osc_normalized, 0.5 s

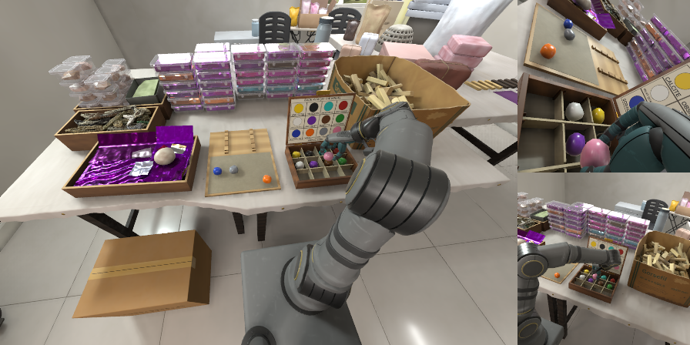R 406 -158 87, 0 0 -100, 71 70 1, 17, tips 13 19 105, 13 60 105, 5 38 53. Base. Camera 15 148 526, 62 -9 -78, -14 -99 0

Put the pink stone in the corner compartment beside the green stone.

[-0.153, -0.362, -0.096, 0.003, 0.003, -0.006, 0.96, 0.000, 0.000, 0.000, 0.000, 0.000, 0.000, 0.000, 0.000, 0.000, 0.000, 0.000, 0.000]
